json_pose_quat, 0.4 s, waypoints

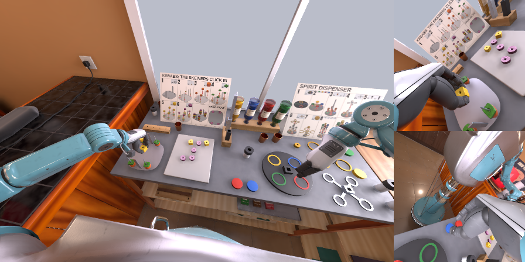R 347 -313 202, 0 0 -100, -59 81 0, 10, tips 15 29 124, 16 65 125, 6 44 74. L 413 303 117, 0 0 -100, -99 14 0, 19, tips 15 -27 124, 22 -60 126, 4 -63 126. Base. Head 9 49. Camera 111 12 621, 65 10 -75, 15 -99 0
{"right": {"position": [0.347, -0.313, 0.202], "rotation": [0.000, -0.310, 0.951, 0.000], "gripper": 0.010, "thumb": [0.015, 0.029, 0.124], "index": [0.016, 0.065, 0.125], "middle": [0.006, 0.044, 0.074]}, "left": {"position": [0.413, 0.303, 0.117], "rotation": [0.001, -0.655, 0.755, -0.001], "gripper": 0.019, "thumb": [0.015, -0.027, 0.124], "index": [0.022, -0.060, 0.126], "middle": [0.004, -0.063, 0.126]}, "base": [0.000, 0.000, 0.000], "head": [0.149, 0.849]}

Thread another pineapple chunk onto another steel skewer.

{"right": {"rotation": [0.000, -0.310, 0.951, -0.001], "thumb": [0.014, 0.029, 0.125], "index": [0.015, 0.065, 0.126]}, "left": {"position": [0.371, 0.365, 0.125], "rotation": [-0.001, -0.655, 0.755, 0.000], "gripper": 0.005, "thumb": [0.016, -0.041, 0.121], "index": [0.021, -0.051, 0.122], "middle": [0.005, -0.059, 0.124]}, "head": [0.151, 0.850]}
